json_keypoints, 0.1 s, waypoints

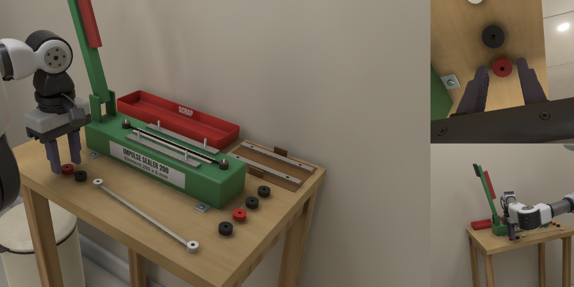R 601 229 26, 0 -1 -100, -99 16 -1, 36. Base. Camera 76 -327 487, 79 36 -49, 43 -90 5
{"arm": {"points": [600.6, 230.4, 145.8, 628.7, 224.7, 26.0, 573.6, 233.8, 25.6]}, "base": [0.0, 0.0, 0.000]}

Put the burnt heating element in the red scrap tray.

{"arm": {"points": [601.2, 227.8, 204.7, 629.2, 222.2, 84.8, 574.2, 231.3, 84.5]}, "base": [0.0, -0.3, 0.000]}
